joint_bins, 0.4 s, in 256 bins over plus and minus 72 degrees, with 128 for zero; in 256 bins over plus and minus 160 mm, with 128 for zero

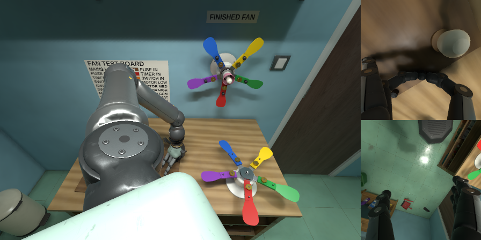R joints -38 143 47 102 -76 37 54, 522 -270 453, 0 0 -100, 0 100 0, 126, tips 0 -75 145, 23 74 147, 0 74 147, -23 74 147. L joints 78 85 -128 99 -42 -7 -63, 293 537 9, -3 -1 -100, 96 28 -3, 13, tips 0 18 129, 23 -96 135, 0 -13 130, -23 -99 132. Torso joints 872. Base. Head 64 42. Camera 91 76 785, 32 66 -67, 90 -44 0

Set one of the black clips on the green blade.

128 128 128 128 128 128 128 255 128 128 128 128 128 128 128 128 128 128 128 128 140 140 143 143 100 125 129 0 128 127 128 128 132 130 128 129 128 128 134 132 128 128 128 128 128 128
